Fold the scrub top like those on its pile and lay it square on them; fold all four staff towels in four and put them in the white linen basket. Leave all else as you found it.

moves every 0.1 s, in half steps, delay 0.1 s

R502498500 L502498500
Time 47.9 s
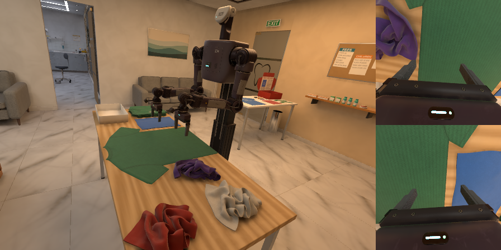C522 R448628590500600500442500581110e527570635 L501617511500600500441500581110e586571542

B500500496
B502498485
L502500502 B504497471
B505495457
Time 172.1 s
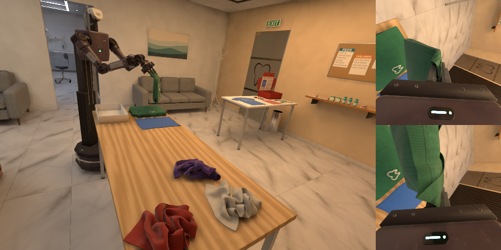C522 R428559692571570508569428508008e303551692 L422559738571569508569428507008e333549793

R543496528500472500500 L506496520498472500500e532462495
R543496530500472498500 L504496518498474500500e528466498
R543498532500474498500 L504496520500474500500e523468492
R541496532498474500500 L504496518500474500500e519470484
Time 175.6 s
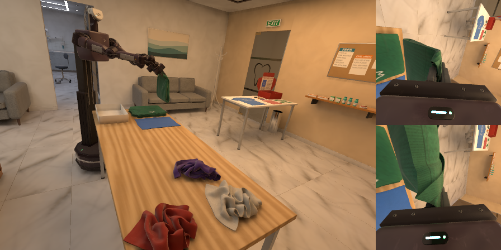C522 R451559707562570537560428535008e326514688 L426559746562570537560428535008e345532792

R486530499e502534496 L496532500e495542490
R486548499e501538494 L496544500e495552488
R490548499e503528492 L498548500e493554487
R490548499e503528494 L496548500e491554487
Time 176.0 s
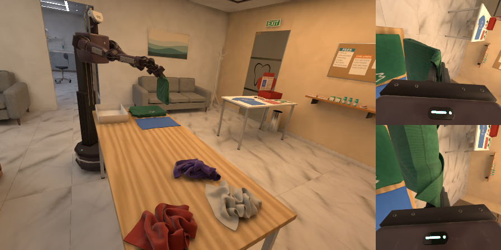C522 R451568707562570537560428535008e326523688 L426568746562570537560428535008e345542791

R488540499e502532496 L494542501e495550488
R486528501e500540498 L494530501e499542492
R486512501e500528498 Le499526494
Re502502498
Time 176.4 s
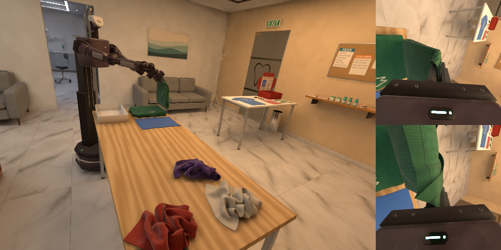C522 R451577707562570536561428535008e325532689 L426577746562570537560428535008e345550792

hold
R486496499 L494498501
hold
hold
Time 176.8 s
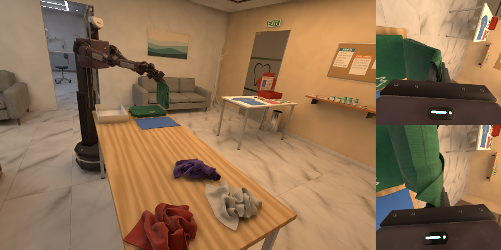C522 R451577707562570537560428535008e326532689 L426577746562570537560428535008e345550792

hold
hold
hold
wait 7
Le494510501
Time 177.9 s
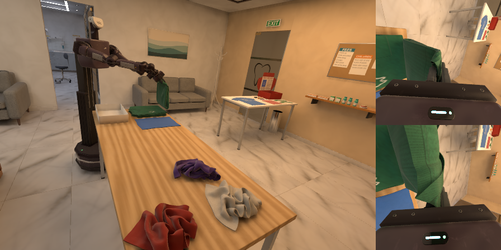C522 R451577707562570537560428535008e326532689 L426577746562570537560428535008e345550792

hold
Le493514509
R486508501500498498500 L494508503
R482526506500498496500 L493530507498500496500
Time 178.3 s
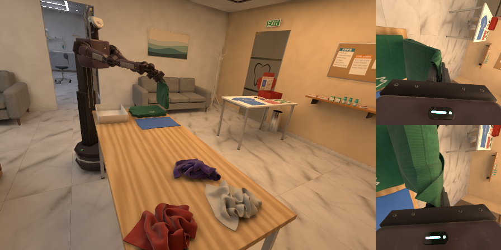C522 R450577707562569537560428535008e325532689 L426577747562570537560428535008e344552795

R481540508500500496500 L493540507
R480540506500500496500 L493540507500498496500
R478534498 L488534501
R469528489 L477530492
